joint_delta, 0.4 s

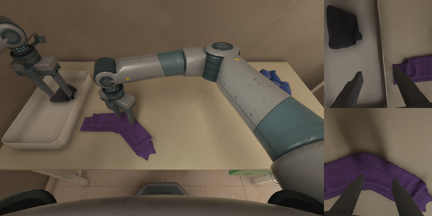R joints 80 -5 -92 98 -100 90 -51, 450 166 881, 0 0 -100, -45 -89 0, 60. L joints 77 70 -74 110 -93 95 -138, 527 444 958, 0 1 -100, 4 -100 -1, 66. Torso joints 708. Base. Head 0 55. Camera 128 4 1422, 57 0 -82, 0 -100 0

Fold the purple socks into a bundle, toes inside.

R490497490491490492493500 B500500500 E501500
